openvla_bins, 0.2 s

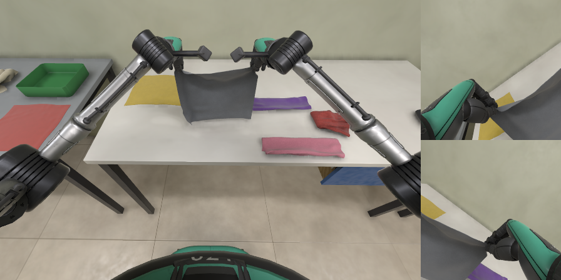R 145 -233 565, 0 22 98, -1 -98 22, 0, tips 17 47 124, 23 54 127, 6 47 126, -12 46 122, -28 49 109. L -101 -236 563, -1 21 98, 1 98 -21, 0, tips 15 -41 125, 22 -50 125, 5 -47 126, -12 -47 122, -27 -49 109. Base. Head 0 49. Camera 1359, 0 -61 -79

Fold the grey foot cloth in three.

128 123 128 126 128 128 0 128 128 128 128 128 128 128 128 128 128 128 128 128 128 128 128 124 127 127 129 127 0 128 128 128 128 128 128 128 128 128 128 128 128 128 128 128 128 128 128 128 128
